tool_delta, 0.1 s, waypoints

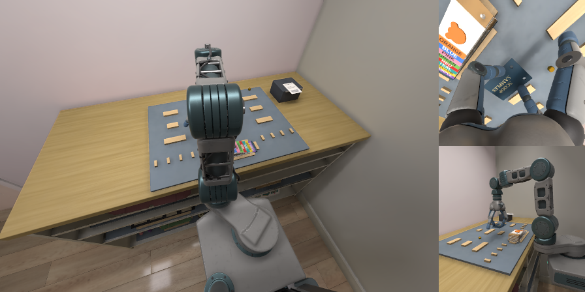R -39 486 510, -1 100 1, -28 -1 96, 43, tips 0 -31 158, 112 0 147, 0 31 158, -111 0 148. Base. Head -17 53. Camera 1545, 0 80 60, 100 0 0

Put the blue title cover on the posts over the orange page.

R520391499501500500485t500503499i500500500m500495498r500500500 B500500500 E498497
